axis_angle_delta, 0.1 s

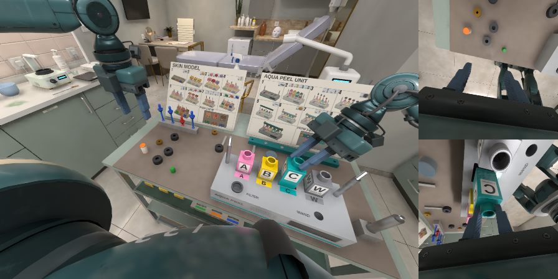R 413 -114 182, -25 44 -86, -88 -48 1, 27. L 354 348 263, 0 1 -100, -1 -100 -1, 64. Base. Camera 107 30 478, 68 26 -68, 36 -93 0

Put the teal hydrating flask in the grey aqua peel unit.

right position: 0.3 -0.5 0.2; rotation: -0.01 -0.03 1.00 0.5; gripper: 1.9
left position: 0.0 0.0 0.0
base: 0.0 0.0 0.0
